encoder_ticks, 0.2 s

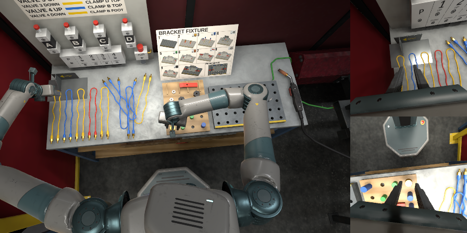R joints 69 20 -96 117 -113 87 -67, 441 -17 53, 0 0 -100, 25 97 0, 44. L joints 81 69 -98 83 -97 56 17, 657 581 108, 31 0 -95, 1 -100 0, 34. Torso joints 790. Base. Camera 146 15 1199, 29 -4 -96, -9 -100 2
2837,2276,957,3377,759,3043,1283,44,2964,2830,937,2989,943,2682,2245,34,790,0,0,2048

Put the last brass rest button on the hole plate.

2833,2277,954,3375,753,3039,1282,44,2964,2830,937,2989,944,2682,2245,34,791,0,0,2048
